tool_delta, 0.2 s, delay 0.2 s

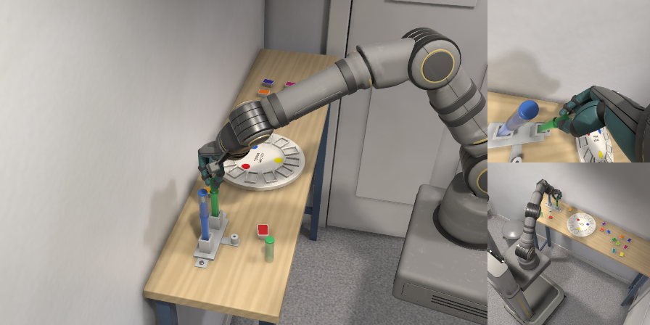R -68 706 846, 0 100 -1, -61 1 79, 6, tips 13 29 104, 20 48 105, 5 49 105. Base. Camera 837, -1 61 79, 100 1 0

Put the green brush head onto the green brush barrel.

R502500501498499585494t500501500i500500500m500500500 B500500500
